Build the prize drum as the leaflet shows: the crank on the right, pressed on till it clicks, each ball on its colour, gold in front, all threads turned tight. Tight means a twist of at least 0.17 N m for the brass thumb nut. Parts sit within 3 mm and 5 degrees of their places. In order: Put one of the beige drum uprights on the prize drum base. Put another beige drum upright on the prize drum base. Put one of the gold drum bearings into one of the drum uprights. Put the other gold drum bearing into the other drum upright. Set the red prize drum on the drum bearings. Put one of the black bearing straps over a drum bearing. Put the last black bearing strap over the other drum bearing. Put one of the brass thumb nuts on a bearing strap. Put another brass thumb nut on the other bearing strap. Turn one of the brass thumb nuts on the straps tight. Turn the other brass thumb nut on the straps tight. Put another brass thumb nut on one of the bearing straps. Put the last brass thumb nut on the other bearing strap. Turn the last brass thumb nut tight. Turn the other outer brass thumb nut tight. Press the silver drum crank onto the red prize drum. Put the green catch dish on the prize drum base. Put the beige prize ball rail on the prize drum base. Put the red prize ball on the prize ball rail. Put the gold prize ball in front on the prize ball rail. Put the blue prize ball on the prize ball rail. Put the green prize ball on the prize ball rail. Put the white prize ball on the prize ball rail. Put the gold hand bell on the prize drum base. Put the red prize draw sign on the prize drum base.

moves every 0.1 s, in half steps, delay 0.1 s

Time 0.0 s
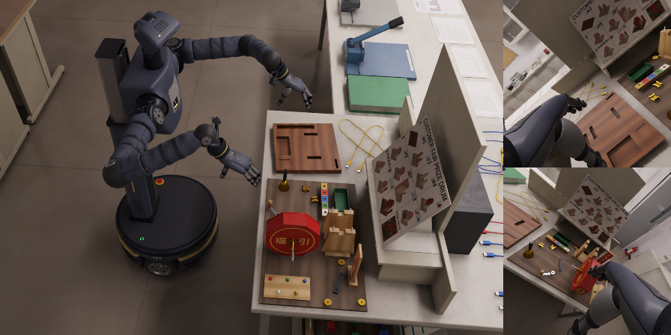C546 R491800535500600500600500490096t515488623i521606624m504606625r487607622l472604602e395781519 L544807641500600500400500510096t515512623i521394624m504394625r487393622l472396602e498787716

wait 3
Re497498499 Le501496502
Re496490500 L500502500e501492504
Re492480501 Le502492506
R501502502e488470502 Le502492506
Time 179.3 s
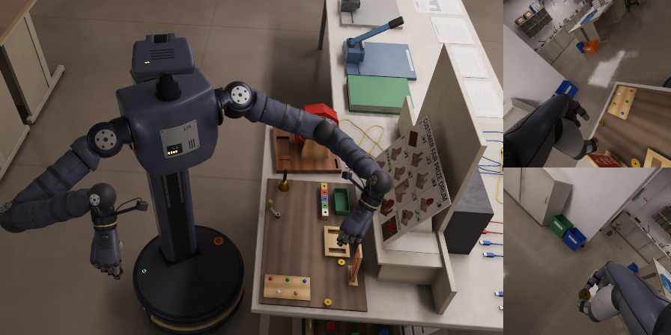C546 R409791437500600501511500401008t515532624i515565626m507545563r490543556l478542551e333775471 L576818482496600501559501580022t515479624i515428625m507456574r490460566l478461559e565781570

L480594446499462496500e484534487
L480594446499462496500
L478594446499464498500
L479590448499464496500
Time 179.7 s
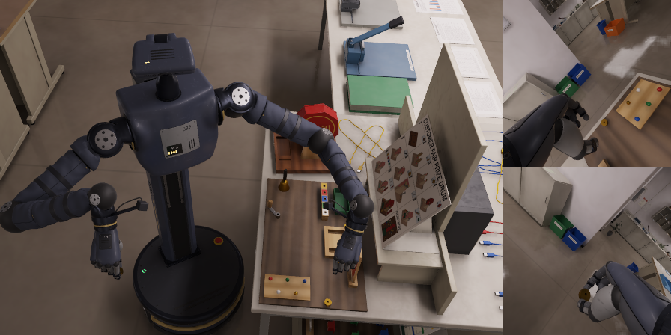C546 R409791437500600500511500401008t515532624i515565626m507545563r490543556l478542551e333775470 L572839470498600501534500594022t515479624i515428625m507456574r490460566l478461559e561789567

L481582454499466496500
L487562464499476496500
L492540477499484498500
L496520489
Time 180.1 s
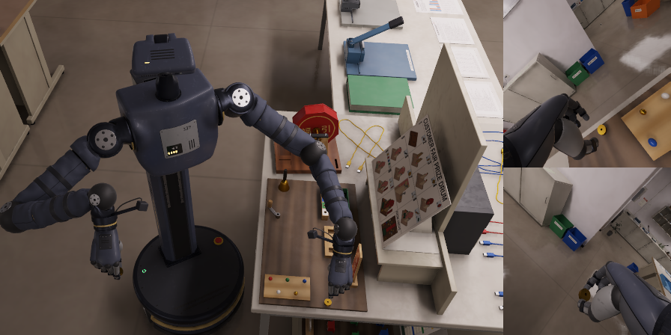C546 R409791437500600500511500401008t515532624i515565626m507545563r490543556l478542551e333775470 L568856460499600500512500599022t515479624i515428625m507456574r490460566l478461559e555797560

L499506496499498498500
L500500500
hold
hold
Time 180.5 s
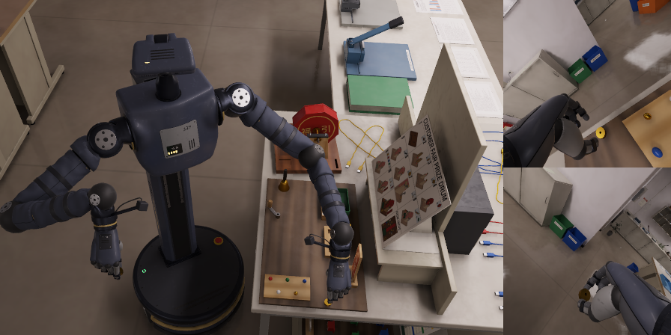C546 R409791437500600500511500401008t515532624i515565626m507545563r490543556l478542551e333775470 L568858459500600500508500600022t515479624i515428625m507456574r490460566l478461559e554798559

hold
L500510500
L502522499500498500500
L502538499
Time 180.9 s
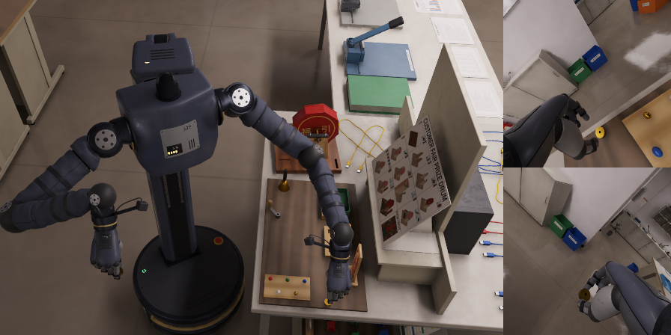C546 R409791437500600500511500401008t515532624i515565626m507545563r490543556l478542551e333775470 L568860459500600500508500600022t515479624i515428625m507456574r490460566l478461559e554798558

L502546499
L501546497
L502538499
L500526500
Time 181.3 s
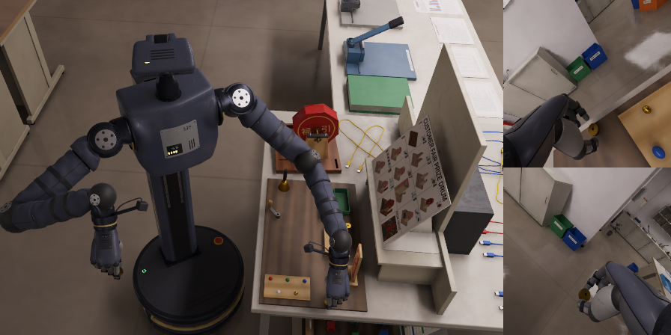C546 R409791437500600500511500401008t515532624i515565626m507545563r490543556l478542551e333775470 L568870458500600500507500600022t515479624i515428625m507456574r490460566l478461559e551801556

L500512500
L500504500
hold
hold
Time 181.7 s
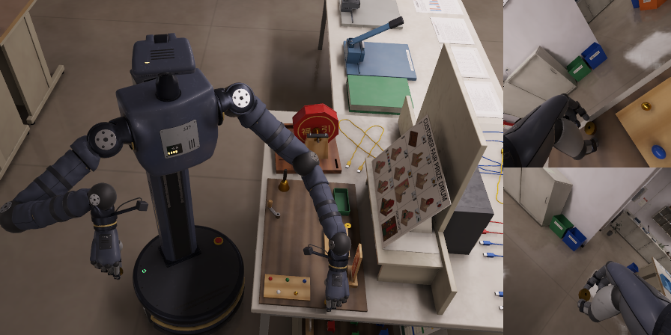C546 R409791437500600500511500401008t515532624i515565626m507545563r490543556l478542551e333775470 L568872458500600500507500600022t515479624i515428625m507456574r490460566l478461559e549803555

hold
Lt500495500i500504500
hold
Lt500495500i500504500
Lt500496500i500505500
Lt500496500
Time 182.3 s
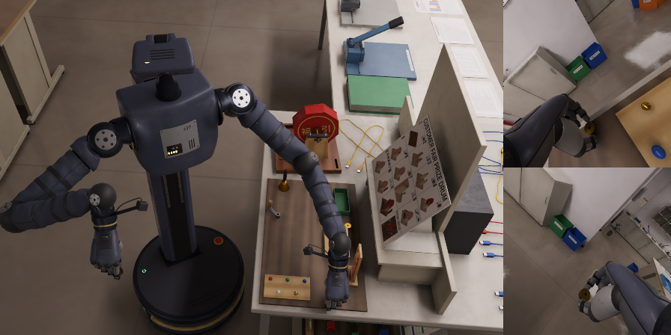C546 R409791437500600500511500401008t515532624i515565626m507545563r490543556l478542551e333775470 L568872458500600500507500600015t515474624i515432625m507456574r490460566l478461559e549803555

Lt500496500i500505500
Lt500496500i500505500
Lt501497499i501504499
Lt501493498i502507498m500500497r500499498l501500498
Lt501490497i502509497r500500497
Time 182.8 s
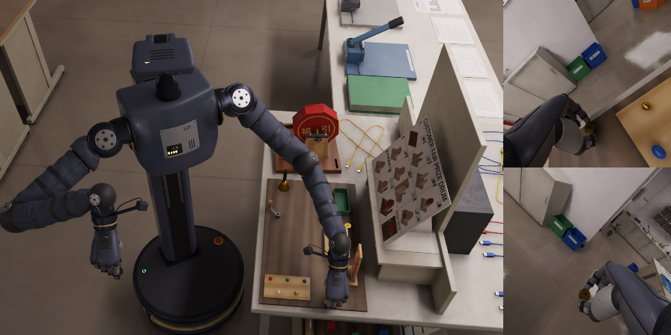C546 R409791437500600500511500401008t515532624i515565626m507545563r490543556l478542551e333775470 L568872458500600500507500600011t515472625i515435626m507456574r490460566l478461559e549803555

Lm500500497l501499497
Lt501490497i501509497m500500497r500500497
Lm500500497r500500497l501499498
Lt501490498m500500497l500500498
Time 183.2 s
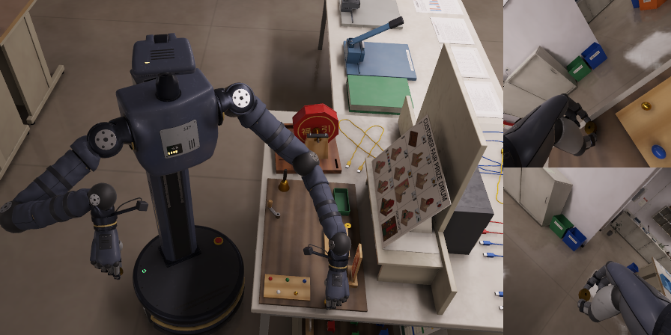C546 R409791437500600501511500401008t515532624i515565626m507545563r490543556l478542551e333775470 L568872458500600500507500600010t515471624i516436625m507456570r490460563l479460556e549803555

Lm500500497r500500497l500500498
L500498500
L500492500m500500497r500499497l500499498
L500474500
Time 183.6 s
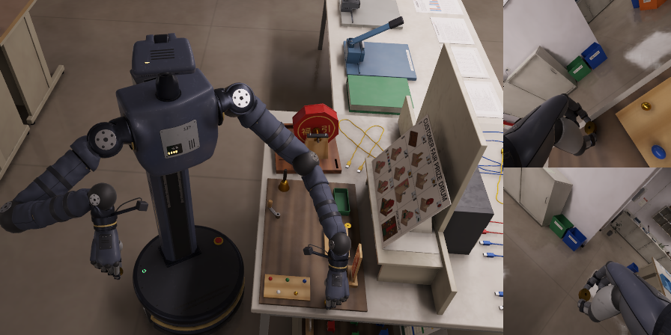C546 R409791437500600501511500401008t515532624i515565626m507545563r490543556l478542551e333775470 L568872458500600500507500600010t515471624i516436625m507456566r490460559l479460554e550802555

L500454500t502490497m500500497r500499498l500499498
L500430500t502492498i500508498m500499498r500499498e527472516
L500410500t502495499i500504499m500499499r500498499e532462518
L501398502m500500502r500499501l501500501
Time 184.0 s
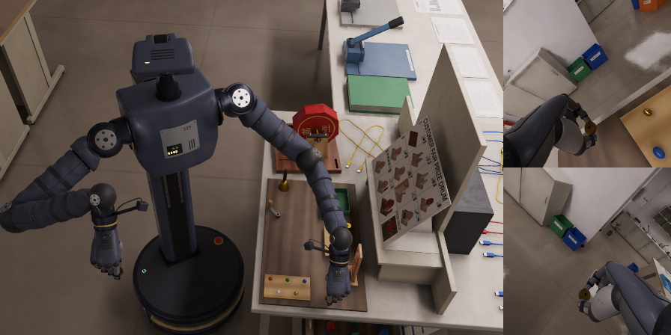C546 R409791437500600501511501401008t515532624i515565626m507545563r490543556l478542551e333775470 L568863458500600500507500600010t515471624i516436625m507456563r490459557l478459552e553799557

L501394502t501494499i501505499
L500394500t501493498i501507498
L499394498t501492498i501508498
L500394500t501491498i501509498m500499499r500500499l500500499
